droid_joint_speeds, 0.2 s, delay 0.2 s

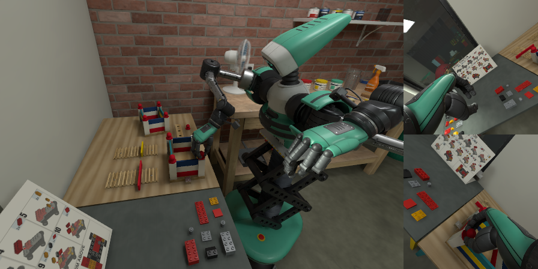R joints 116 21 -105 117 57 -71 90, 457 61 891, 3 0 -100, 97 26 3, 12, tips 15 33 124, 24 59 125, 7 62 126, -10 43 56, -22 42 51. L joints 109 128 -58 132 106 -69 8, 335 435 1110, 26 1 -97, -97 1 -26, 17, tips 15 -31 124, 24 -62 126, 6 -63 126, -10 -40 66, -21 -39 60. Torso joints 187. Base. Camera 619 693 1385, -21 -83 -52, -97 22 3

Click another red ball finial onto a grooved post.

[-0.01, -0.01, 0.00, -0.01, 0.00, 0.00, 0.00, 1.00, 0.000, 0.000, 0.000, 0.000, 0.000, 0.000, 0.000, 0.000, 0.000, 0.000, 0.000, 0.000, 0.000, 0.000, 0.000, 0.00, 0.00, 0.00, 0.00, 0.00, 0.00, 0.00, 0.82, 0.000, 0.000, 0.000, 0.000, 0.000, 0.000, 0.000, 0.000, 0.000, 0.000, 0.000, 0.000, 0.000, 0.000, 0.000, 0.000, 0.000, 0.000, 0.00]
